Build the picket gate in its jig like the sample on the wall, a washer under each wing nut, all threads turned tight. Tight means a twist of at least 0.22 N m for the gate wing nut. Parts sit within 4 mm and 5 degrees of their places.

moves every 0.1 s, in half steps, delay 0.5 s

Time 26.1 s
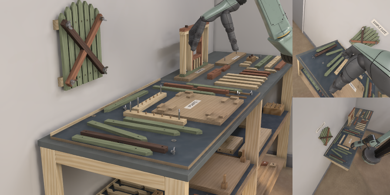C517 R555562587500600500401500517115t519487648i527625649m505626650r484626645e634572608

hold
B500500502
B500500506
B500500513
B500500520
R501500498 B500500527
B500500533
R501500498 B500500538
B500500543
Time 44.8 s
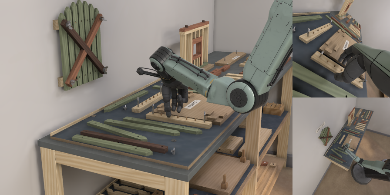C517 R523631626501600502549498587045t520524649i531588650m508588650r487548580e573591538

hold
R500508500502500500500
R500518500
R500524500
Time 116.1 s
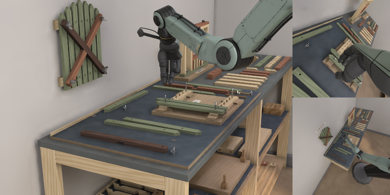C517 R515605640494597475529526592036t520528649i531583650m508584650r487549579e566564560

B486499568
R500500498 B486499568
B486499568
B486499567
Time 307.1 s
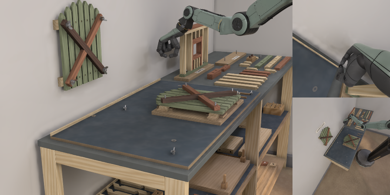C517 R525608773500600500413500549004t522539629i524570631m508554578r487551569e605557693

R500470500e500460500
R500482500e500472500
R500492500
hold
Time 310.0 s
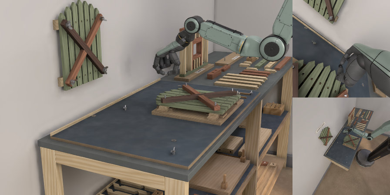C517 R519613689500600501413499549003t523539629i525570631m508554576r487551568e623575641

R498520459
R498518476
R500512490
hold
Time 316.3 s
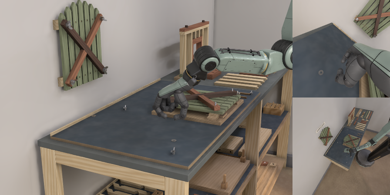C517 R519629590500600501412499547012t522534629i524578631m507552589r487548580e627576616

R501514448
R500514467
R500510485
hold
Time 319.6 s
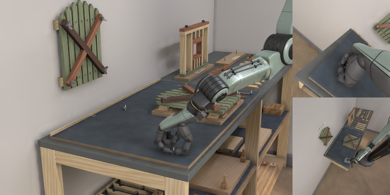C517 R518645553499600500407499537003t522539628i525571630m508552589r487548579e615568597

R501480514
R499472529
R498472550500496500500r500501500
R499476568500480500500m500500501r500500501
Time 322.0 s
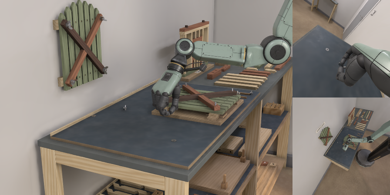C517 R517630610499600499439499421002t523541629i525570630m508553580r487550571e617574630

R497484579501446498500
R499486579501452498500
R499490572501468498500
R499494564504486499500
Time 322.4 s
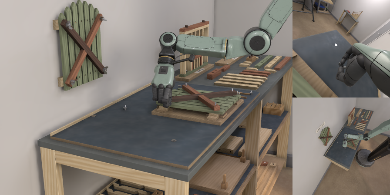C517 R516626626499600499480499402002t523541629i525570630m508553580r487550571e602566638

R500500549504496499500
R500506531
R500506515
hold
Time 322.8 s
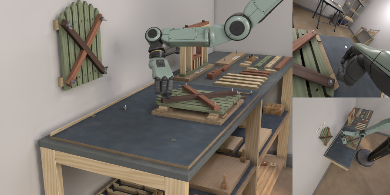C517 R516623643499600499520499402002t523541629i525570630m508553580r487550571e586552648

hold
hold
R500502500
R500506502
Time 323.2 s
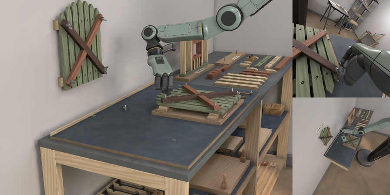C517 R516623654500600499527499404002t523541629i525570630m508553580r487550571e581545654

R500506502
R498504500
R498502500
R498502500
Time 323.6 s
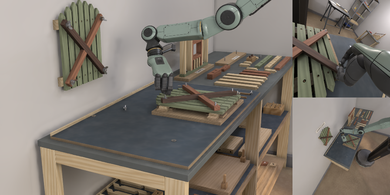C517 R516624655500600500527500404002t523541629i525570630m508553580r487550571e580545654

R500502498
R501500498
R504502499
R504502501
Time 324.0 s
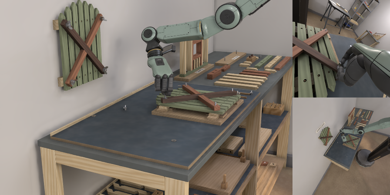C517 R516625655500600500526500404002t523541629i525570630m508553580r487550571e580544654

R500500502
R499500502
R498502500i500497499
R500504498m500500501r500499501
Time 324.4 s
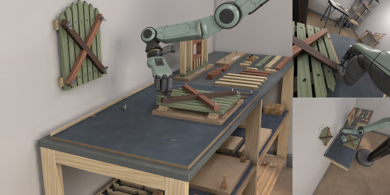C517 R516625655500600500527500404002t523541629i525570630m508553580r487550571e580544654

R500504498
hold
hold
R500502500
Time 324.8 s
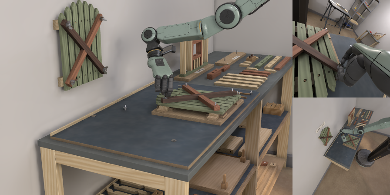C517 R516626655500600500527500404002t523541629i525570630m508553580r487550571e580544654

R500506500
R500506500
R500504500500504500500
R500502500500522500500
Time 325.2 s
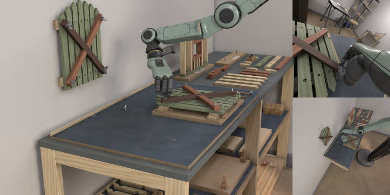C517 R516626655500600500527500404002t523541629i524570631m508553581r487549572e579543654

R500500500500540500500
R500500500500548500500m500500501
R500502500500552500500
R499502502500560500500m500500499
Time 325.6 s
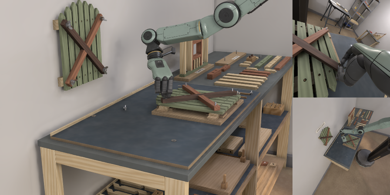C517 R516627655500600500527500404002t523540629i524570631m508553581r487549572e579542655

R499500502500570502500r500501499
R500502502500574502500
R502502501498578500500
R502502500500580500500
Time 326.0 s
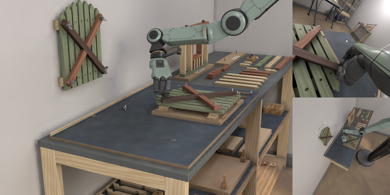C517 R516627655500600500502500400002t523541629i524570630m508553581r487549572e587552654

R502502500500576502500
R502502500500572502500
R502502500500568502500
R502502500500566500500
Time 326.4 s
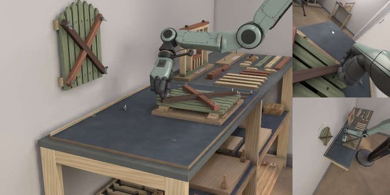C517 R515627655500600500453500412002t522541629i524570630m508553580r487550572e603564649

R502502500502562500500
R500502500502560501500
R500502500502544501500
R500500500500520500500
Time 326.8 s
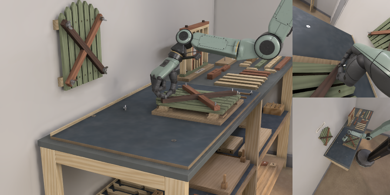C517 R516627656500600500416500446002t522540629i524570630m508553580r487550571e619573641

R500500500500506500500
hold
hold
Rt501502499i500499499
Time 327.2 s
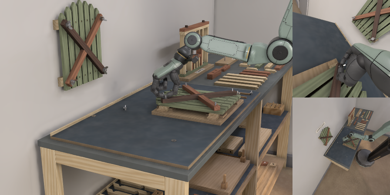C517 R516627656500600500400500497002t522540629i524570630m508553580r487550571e628576635

Rt500499500i500499500
R500496500i500501500
R500492500t500499500
Rt500499500i500502500
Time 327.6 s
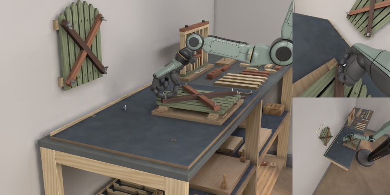C517 R516627656500600500400500507002t522540629i524570631m508553580r487550571e629577634

R501496498t500498500
Rt500495500i499505500
Rt501492500i499509500m500499504r500499504
Rt501490500i499511500m500499506r500499506
Rt500490500i498512500m500500507r500499506
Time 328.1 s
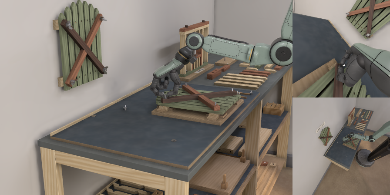C517 R516626656500600500400500507004t522539629i524571631m508553580r487550571e629577634

Rt499490502i498511501m499500505r500499504
R502500500t496489508i497511506r500499503
R503498497t496491511i498510511m500500502
R505498495t498494509i498506509
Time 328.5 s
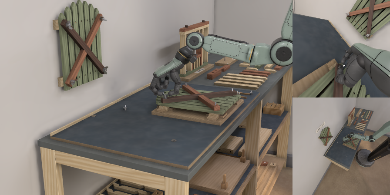C517 R516626655500600500400500507013t522533629i523578631m508552582r487550573e629577634

R505498495t499498504
R507500496t503498501
R509504496t501498500
R509504496
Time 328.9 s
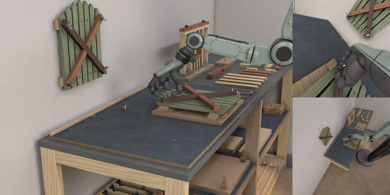C517 R516626655500600500400500507033t520520634i521592635m508552588r487548579e629577634

R509500496t499500500
R509498496
R509496496
R509494496
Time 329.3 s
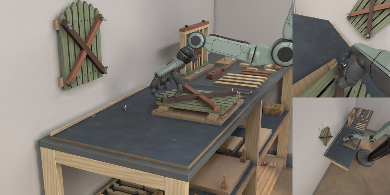C517 R518626654500600500400500507039t520516640i519596642m508552589r487548580e630577633

R510492498
R509492512500494500500
R508494533500486500500
R514498540500482500500
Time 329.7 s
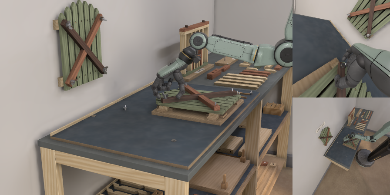C517 R520626653500600500400500507039t520516640i519596642m508552589r487548580e632578632

R523500535500482500500
R534500522500484500500
R539500507500484498500
R534500489500484498500i500497500
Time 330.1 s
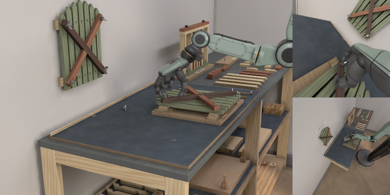C517 R522624654499600500400499505039t520516640i519596642m508552589r487548580e634578632

R525500475500482500500i501496500
R507500469500482500500i501496500
R492502467500482498500i501496499
R477502473500482498500
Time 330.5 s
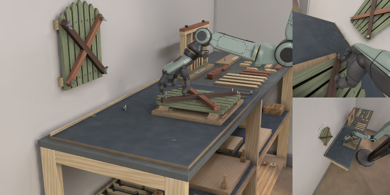C517 R527624661499600500401499490041t519516640i519599642m508552589r487548580e635578634

R466504480500480498500
R459502500500482500500i500502501
R460500520500482500500i500504501
R470500538500482500500i499504501
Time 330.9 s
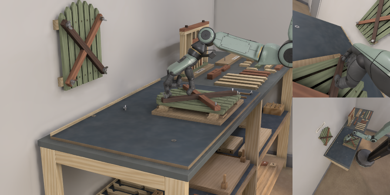C517 R531624657499600500402499478039t519516640i519596642m508552589r487548580e638579633

R485498547500484500500i499504500
R503498545500484500500
R518500539500484500500
R528500528500484500500i499499500
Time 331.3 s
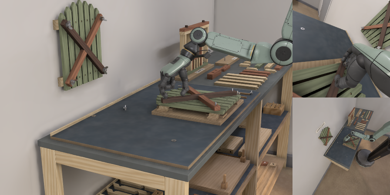C517 R525624654500600500406500466038t519516640i520593641m508552589r487548580e631577636

R534500512500484500500i499497500
R533500494500484500500i500495500
R526500479500484500500i500494500
R511502468501482498500i500494500
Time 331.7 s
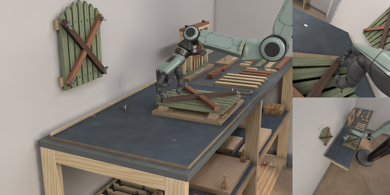C517 R522624663500600500412500452041t519516640i520600642m508552589r487548580e623574642

R495502464501482498500
R480504468500482498500i500497500
R467506475500480498500
R457502494500480500500i499503500
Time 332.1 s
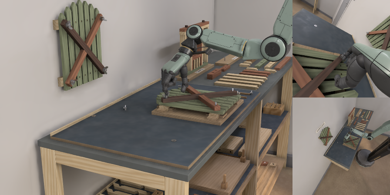C517 R528624664499600500419499442041t519516640i519599642m508552589r487548580e624574643

R456500515500482500500i499505500
R467500531500484500500i499505500
R480498542500484500500i499505500
R495498545500484500500
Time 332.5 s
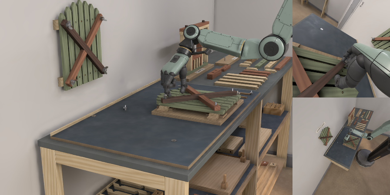C517 R526624658500600500427499432037t519516640i520592642m508552589r487548580e622574643

R510498541500484500500
R523500527500484500500
R532500513502484500500i501496500
R532500496502484500500i501495500
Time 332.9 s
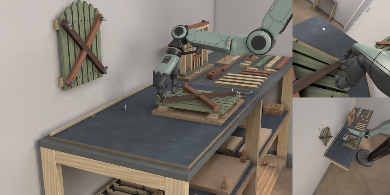C517 R519625661500600500437500422040t519516640i519597642m508552589r487548580e611569648

R528500481500484500500i501494500
R515502468500482498500i501495500
R500504461500480498500i501496500
R484506463500480498500
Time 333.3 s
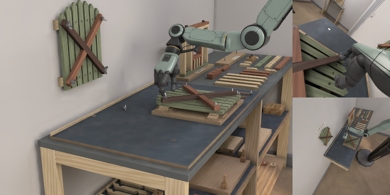C517 R521624668500600499448499415042t519516640i519601642m508552589r487548580e607565654

R467504473502482500500i500503500
R454500491502482500500
R455500509500482500500i499505500
R461500526500484500500i499505501
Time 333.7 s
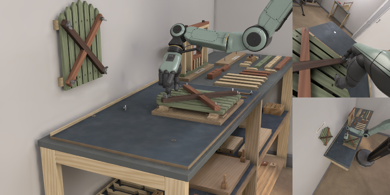C517 R525624665499600500458500409037t519516640i520593641m508552589r487548580e608566652

R472498536500484500500
R491498539500484500500
R507498537500484502500i499498500
R522500530500484502500i499496499
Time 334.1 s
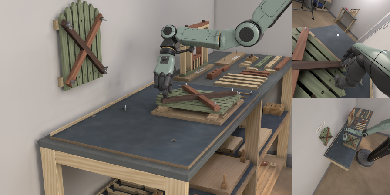C517 R518625660500600500472500404038t519516640i521594641m508552589r487548580e600561653

R531500517500484500500i500495499
R522500507i500494499
R511500501i500495500
Ri500497500
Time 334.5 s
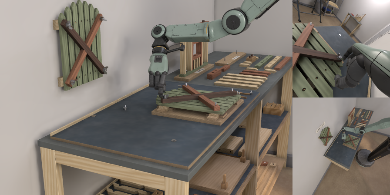C517 R514625667500600500485500401042t519516640i519601642m508552589r487548580e588550660

hold
Rt500501498i500499498
R500494500t502505492i502496492
R496486501t502508488i502494489
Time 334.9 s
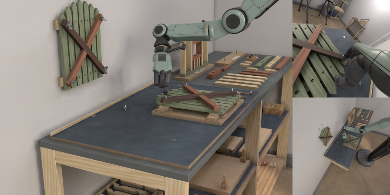C517 R518624671499600500493500400039t519516640i519596641m508552589r487548580e589549662

R496482499t502510491i502492492
R498484499500498500500t501510495i501491496
R498492492500494500500t501509499i501490499
R498498484500488500500i501490500
R497500478500486500500i501495500
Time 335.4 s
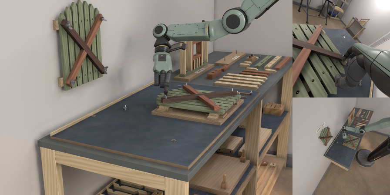C517 R518624671500600499493499400036t520518638i520593639m508552589r487548580e589550662

R497500478500486500500t500504500i501495500
R497500480500486500500t500506500
R499502480500486500500t500500499i500495499m500500499r500500499
R499504480500486500500t500498500i500499500m499500500r499500500
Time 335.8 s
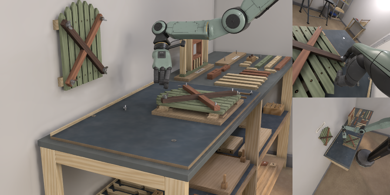C517 R517621670500600500495500400018t522530629i523582631m508552589r487548580e588549661

R497502480500486500500t500499500r499500500
R497502480500486500500t500503500m500500501r500500501
R497504478500486500500t500503500i500499500
R497504480500486500500t501506497i501494497m500500498r501500498
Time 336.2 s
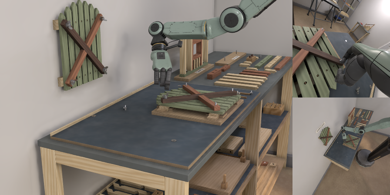C517 R517621666500600500506500400009t522535629i524575631m508552589r487548580e586548659

R499504480500486500500t500501500i499500500m500501500r500500499
R499504480500486500500t500501500i500499500m500501500
R497504480500486500500i499504502m500500501r500500501
R497502488
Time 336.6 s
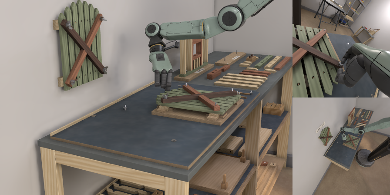C517 R516622661500600500517500401008t522535629i524574630m508552589r486548580e583546657

R499502496
R502514500
R500528500
R499524502500516500500
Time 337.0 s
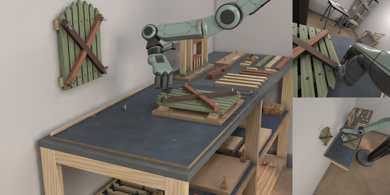C517 R516623656500600500527500404004t523539628i524572630m508553589r487548579e580544655

R499508502500534500500
R502502501500542500500
R502498500500542500500
R500500502500548500500
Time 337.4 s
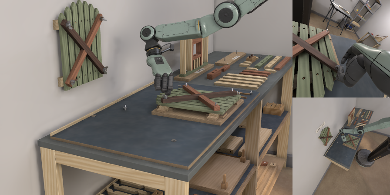C517 R516624655500600500531500405005t523539628i524574631m508553589r487548579e578542654

R500502502500558502500
R500502502500564502500
R500502502500570500500
R500502502500576500500
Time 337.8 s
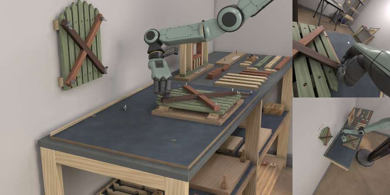C517 R515627655500600500511500401005t523539628i524574631m508553589r487548579e584548654

R502502501500580502500i500499500
R502502501500578502500t500501501
R502502501500574500500
R502502500500570500500i500499499
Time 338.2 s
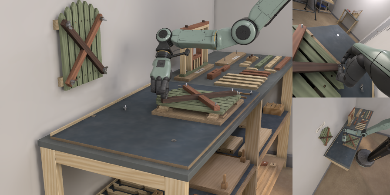C517 R515627656500600500469500405006t522538628i524574631m508553589r487548579e598560651

R502502500502566501500t501501500
R502502500502562501500
R502502500502560500500
R500502500502558500500
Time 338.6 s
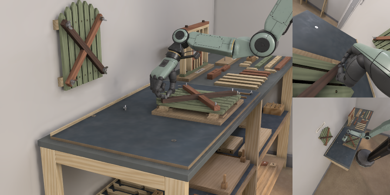C517 R516627656500600500421500439006t522538629i524574631m508553589r487548579e615571644

R500502500502556500500
R502502500502554500500t501501499
R502502500502554500500
R502500500502556500500
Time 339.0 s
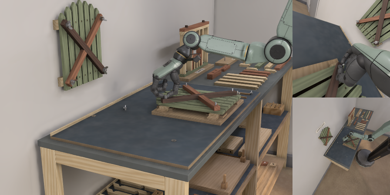C517 R516627656500600500402500479005t522539629i524574630m508552589r487548579e626576636

R500500498500558500500
R500500498500558500500
R500500498502560500500
R500500498502564500500t501500499
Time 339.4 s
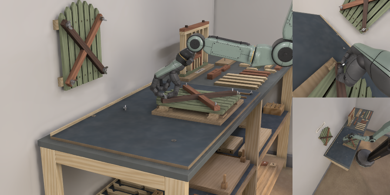C517 R517627656500600500404500528005t522539629i524574630m508552589r487548579e630577632

R500500498500566500500
R500502498500570498500t502501500
R500500498500576498500i500500501
R499500496500580498500
